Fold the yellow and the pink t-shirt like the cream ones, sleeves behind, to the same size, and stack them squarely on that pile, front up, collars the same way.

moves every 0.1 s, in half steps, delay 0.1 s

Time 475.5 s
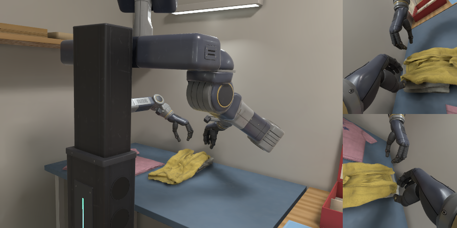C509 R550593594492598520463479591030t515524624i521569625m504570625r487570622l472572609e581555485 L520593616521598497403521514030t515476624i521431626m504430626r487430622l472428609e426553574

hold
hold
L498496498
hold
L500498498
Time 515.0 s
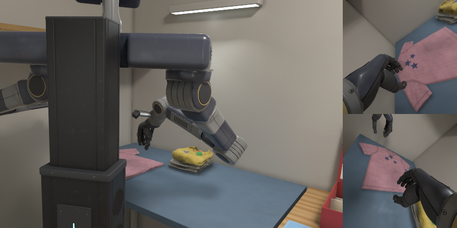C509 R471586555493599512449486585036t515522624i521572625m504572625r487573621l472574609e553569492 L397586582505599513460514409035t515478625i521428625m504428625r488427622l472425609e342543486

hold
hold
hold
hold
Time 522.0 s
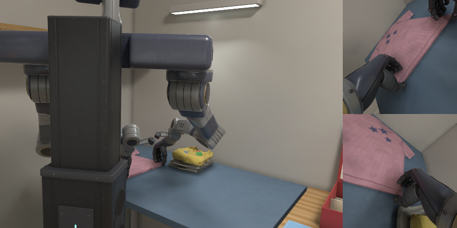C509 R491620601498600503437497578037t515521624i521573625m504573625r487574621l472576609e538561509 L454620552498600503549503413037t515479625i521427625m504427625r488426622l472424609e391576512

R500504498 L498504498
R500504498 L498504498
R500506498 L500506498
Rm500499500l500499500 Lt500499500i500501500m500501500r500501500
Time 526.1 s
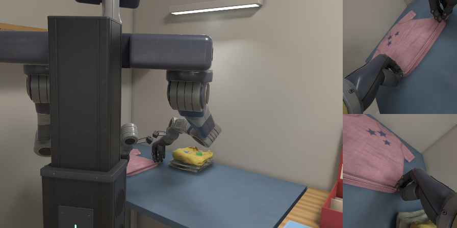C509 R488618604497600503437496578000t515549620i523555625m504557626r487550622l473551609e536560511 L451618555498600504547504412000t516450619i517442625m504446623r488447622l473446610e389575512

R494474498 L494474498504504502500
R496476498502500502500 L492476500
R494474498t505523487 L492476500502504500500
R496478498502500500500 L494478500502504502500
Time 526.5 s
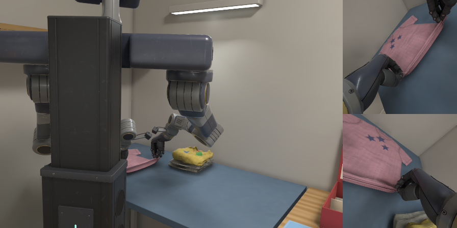C509 R486613603496600505437493578000t514549620i523554625m502556626r487549622l473551609e537559511 L449613555497600506545507411000t516450619i517442625m504446623r488447622l473446610e387573512

R494480498 L496482498502502502500e496488510
R496486498502500502500 L498488498
hold
hold
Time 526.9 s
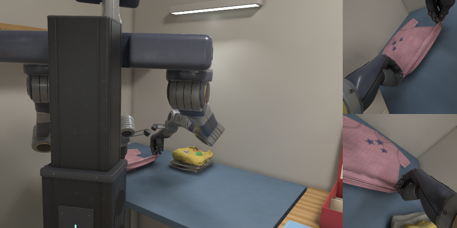C509 R486610604495600506437492577000t514549620i523554625m502556626r487549622l473551609e538559511 L449610555496600507544508411000t516450619i517442625m504446623r488447622l473446610e386572514

hold
R500494498 L498494498502502500500
R498490496 L496490498
R498484494 L496486496502502500500
R496480492502500500500 L494482496502502500500
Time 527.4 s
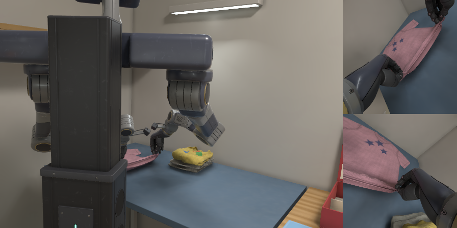C509 R485608603495600506437492577000t514549620i523553625m502556626r487549622l473551609e538559511 L448608555496600508542509410000t516450619i517442625m504446623r488447622l473446610e385571514

R496476492 L492476496502504502500
R496474492502502502500 L492472496502504502500
R494468490504502504500 L492468496504504502500
R496466488e516494496 L490466496504504502500
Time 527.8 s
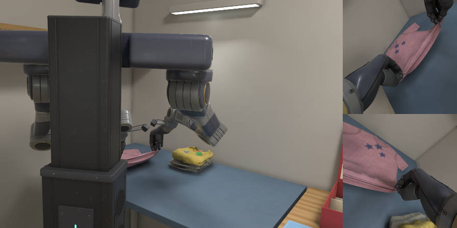C509 R484602602493599509438489578000t514549620i523553625m502556626r487549622l473551609e541559509 L446602555495599510540511409000t516450619i517442625m504446623r488447622l473446610e383570514

R496464486502502502500e516492498 L490464496504506502500
R496460484504504504500e516496494 L490462494504508502500
R496458484504504504500i497483492 L488460494506508502500
R498458482504502502500 L488458494506508502500e484480510
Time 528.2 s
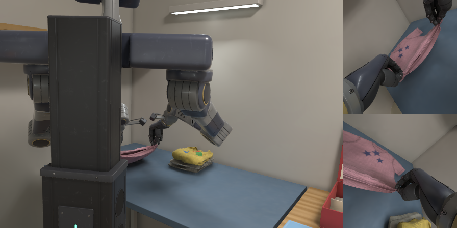C509 R483594599491599511440486579000t513550620i522552624m502556626r487549622l473551609e545558508 L444594554495599514535515407000t516450619i517442625m504446623r488447622l473446610e381567516

R500458480506504504500t506523487 L488458494506508502500e484480510
R502458480506506504500r500499500 L488458492506510502500e482482506
R502458478504506504500 L488458492506512502500e480482504
R504458474504508504500 L486458492506512502500e480480504
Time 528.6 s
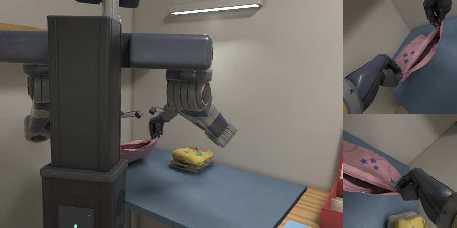C509 R483584595489598516444481580000t513550620i521552624m502557626r487549622l473551609e549558505 L441584553494598519527520406000t516450619i517442625m504446623r488447622l473446610e377563517

R504458472506510504500 L488458492506512502500
R506458470506512504500 L488458492508512502500
R508458470506512504500 L488458492508514502500
R508460468506512504500 L490460492508514502500
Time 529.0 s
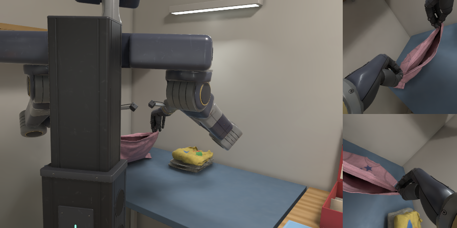C509 R485575589487597521452475584000t512550620i521552624m502557626r487549622l473551609e553560502 L438575552495597525517525405000t516450619i517442625m504446623r488447622l473446610e372559517

R510458466508512504500 L490460494508514500500
R510458466508512502500 L492458494508514500500e476476496
R510458466506514502500 L494458494508514500500e478474498
R512460468506514504500 L494458496508514500500
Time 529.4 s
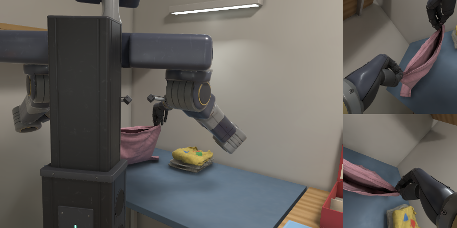C509 R487566582488595528461469587000t512551620i521552624m502557626r487549621l473551609e555562498 L437566551498595531507531405000t516450619i517442625m504446623r488447622l473446610e367554516

R512460468508512504500e510500490 L496460496508514500500
R512460468508512502500e510496494 L496460498510514500500
R512460470508512502500e508496496 L498458500510512500500
R512460470508512502500 L500460500508512500500
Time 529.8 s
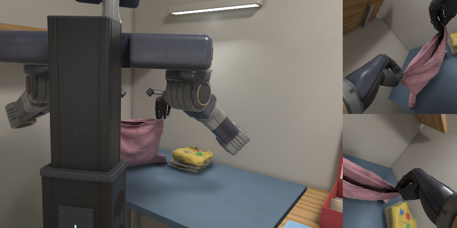C509 R490556575488592536472462588000t512551620i521552624m502557626r487549621l473551609e557562496 L436556552501592538496538408000t516450619i517442625m504446623r488447622l473446610e363550515

R512460470508512502500 L502460500508512500500
R512460470508512502500 L502460500510512498500
R514460470508512502500m503487494 L502460500510512498500
R514460468508512502500 L504460498508512498500e488484496
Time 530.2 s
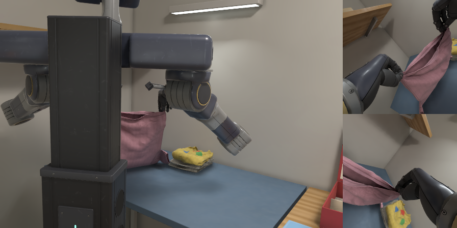C509 R493548570490590542480456588000t512551620i521552624m502557626r487549621l473551609e558561495 L436548552505590543489544411000t517450619i517442625m504446623r488447622l473446610e360548514

R514460468508512500500 L506460498508512498500e488482498
R516460468508512500500 L506460500510512498500
R516462466508512502500 L508462500510512498500
R516462464510514502500 L510462498510512498500
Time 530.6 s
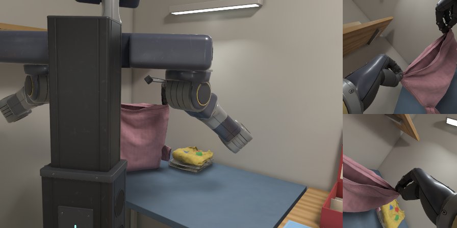C509 R496539563493587549488451586000t513551620i521552624m504557626r487549621l473551609e559559496 L438539553511587549481550415000t517450619i517442625m504446623r488447622l473446610e358544514

R516460466510514500500 L512460498510512498500
R514462466508512500500e508474514 L512460500510510498500
R514464466508512500500 L512464500508510498500
R514464466508512500500 L514464498508512496500
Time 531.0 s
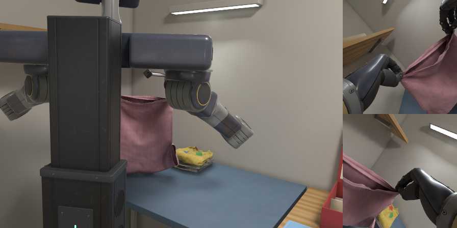C509 R500531556498583556497444583000t513551620i521552624m504557627r487549621l473551609e560555499 L441531553516583553475556421000t517450619i517441625m504446623r488447622l473446610e358542515

R514466468508510500500 L514466498510510496500
R512468470508510498500 L512468498508508496500e500488504
R512470472508510498500 L512470500508508498500
R510474474506510500500 L512476500506508498500
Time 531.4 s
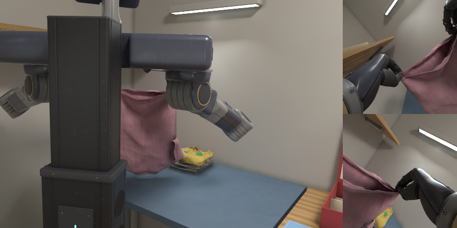C509 R503524550503579561504439579000t513551620i521552624m504558627r487549621l473551609e560549502 L444524554522579557471561426000t516450619i517441625m504446623r488447622l473446610e358540516

R508480478506508500500 L512478498506506496500
R508482482506506500500 L510482498506506498500
R506486486 L508486498
R504490490502504498500 L504490498502502498500
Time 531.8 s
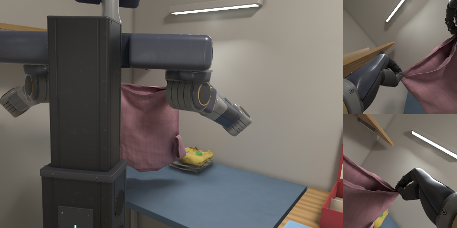C509 R505520546506577564507436577000t512551620i521552624m504558627r487549621l473551609e560546505 L446520554525577559469564430000t516450619i517441625m504446623r488447622l473446610e359539517

R502494492 L502494498
hold
hold
hold
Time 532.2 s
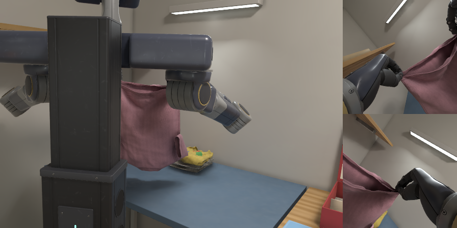C509 R505519546507577564508436576000t512551620i521552624m504558627r487549621l473551609e560545506 L447519554526576559469565430000t516450619i517441625m504446623r488447622l473446610e359539517

hold
hold
L500500496
hold
hold
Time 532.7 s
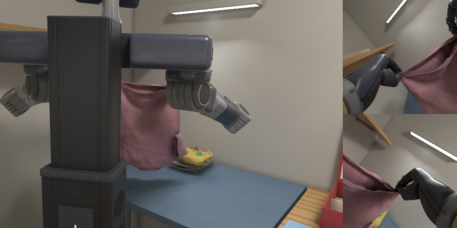C509 R505519546507577564508436576000t512551620i521552624m504558627r487549621l473551609e560545506 L447519554526576559469564430000t516450619i517441625m504446623r488447622l473446610e359539517

hold
L502498496
hold
hold
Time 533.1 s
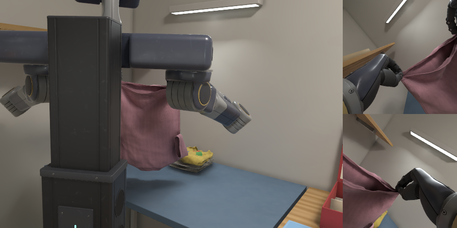C509 R505519546507577564508436576000t512551620i521552624m504558627r487549621l473551609e560545506 L447519554526576559469564430000t516450619i517441625m504446623r488447622l473446610e359539518

hold
hold
hold
hold
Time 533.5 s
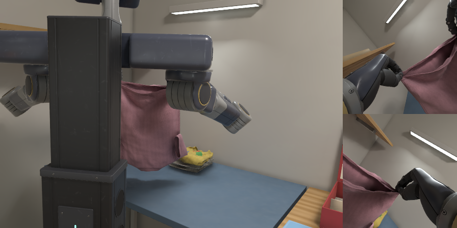C509 R505519546507577564508436576000t512551620i521552624m504558627r487549621l473551609e560545506 L447519554526576559469564430000t516450619i517441625m504446623r488447622l473446610e359539518

hold
hold
hold
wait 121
B495502494
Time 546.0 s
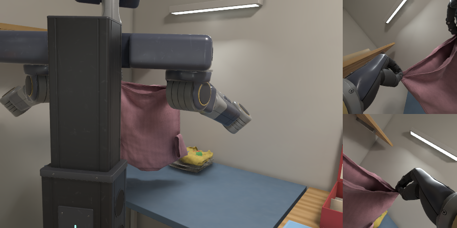C509 R505519546507577564508436576000t512551620i521552624m504558627r487549621l473551609e560545506 L447519554526576559469564430000t516450619i517441625m504446623r488447622l473446610e359539518

B485505482
B473509468
B462514457
B454517447
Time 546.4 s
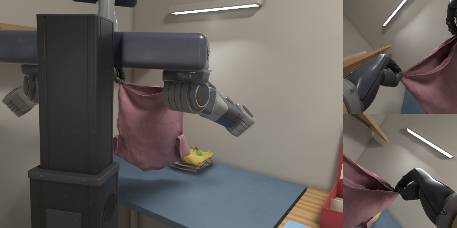C509 R510520532513577563515436575000t512551620i521551624m504558627r487549621l473551609e560544487 L452519545531577556463564433000t516450619i517441625m504446623r488447622l473446610e361539516

B448520439
B444522434
B442523431
B443522432
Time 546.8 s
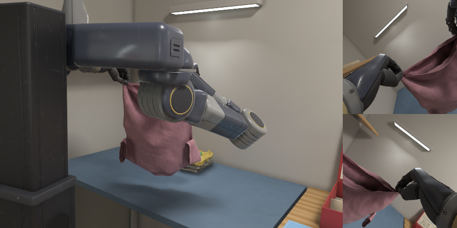C509 R513519496525577559530436571000t512551620i521551624m504558627r487549621l473551609e553545443 L460519521542576549450565442000t516450619i517441625m504446623r488447622l473446610e365539512

B446521436
B451519442
B458516450
B467512461
